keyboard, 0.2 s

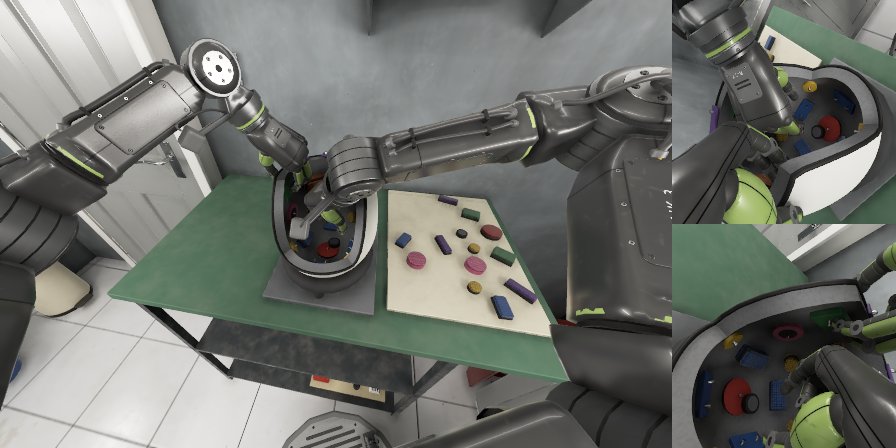R -8 338 363, 26 94 20, -71 4 70, 24, tips 15 20 124, 15 74 125, 7 43 75, -10 40 66, -21 39 60. L -104 262 416, -12 91 40, -94 -23 24, 26, tips 12 -20 123, 22 -61 125, 3 -61 125, -10 -43 56, -22 -41 51. Base. Camera 510, 0 68 73, 100 0 0

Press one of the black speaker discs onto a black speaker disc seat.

R> a5 f32 w15 i2 e4 l4 L> x15
